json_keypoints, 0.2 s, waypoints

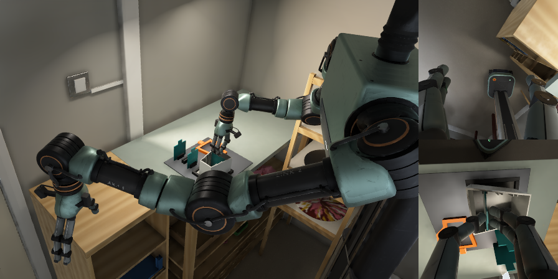R 409 -389 113, 6 9 -99, 49 86 11, 4, tips 0 -12 145, 12 9 147, -12 9 147. L 657 237 261, 0 0 -100, 0 -100 0, 126, tips 0 75 145, 12 -74 147, -12 -74 147. Base. Camera 301 674 904, 12 -81 -57, -98 -20 9
{"right": {"points": [402.2, -400.4, 232.1, 403.2, -399.7, 111.5, 415.0, -379.0, 114.1], "thumb": [0.0, -11.9, 145.3], "index": [11.5, 9.2, 146.6], "middle": [-11.5, 9.2, 146.7]}, "left": {"points": [657.3, 237.2, 381.2, 657.0, 164.3, 261.0, 656.9, 310.4, 261.3], "thumb": [0.0, 75.1, 145.4], "index": [11.5, -74.1, 146.5], "middle": [-11.5, -74.1, 146.5]}, "base": [0.0, 0.0, 0.000]}

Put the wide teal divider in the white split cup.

{"right": {"points": [408.2, -401.5, 252.8, 408.4, -402.2, 132.0, 422.0, -378.8, 135.0], "thumb": [0.0, -13.0, 145.2], "index": [11.5, 10.8, 146.8], "middle": [-11.5, 10.9, 146.8]}, "left": {"points": [657.5, 237.3, 381.2, 657.2, 164.4, 261.1, 657.1, 310.5, 261.3]}, "base": [0.1, 0.0, 0.000]}
